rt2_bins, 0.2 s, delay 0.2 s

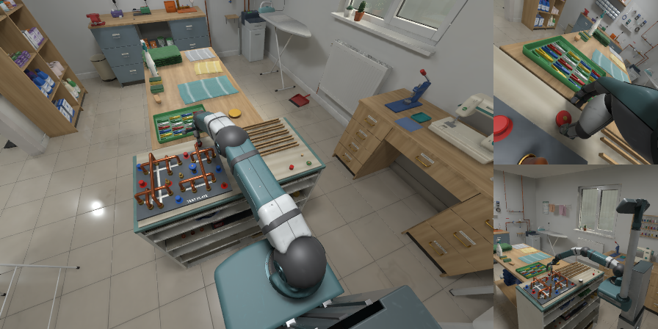R 825 134 66, 0 10 -99, 100 1 0, 49, tips 16 15 125, 24 78 126, 6 79 125. Base. Head -21 51. Camera 11 146 792, 58 -22 -78, -35 -94 0

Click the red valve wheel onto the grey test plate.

0 128 128 126 128 128 128 126 128 128 128 128 128 128 128 128 128 128 128 128 128 128
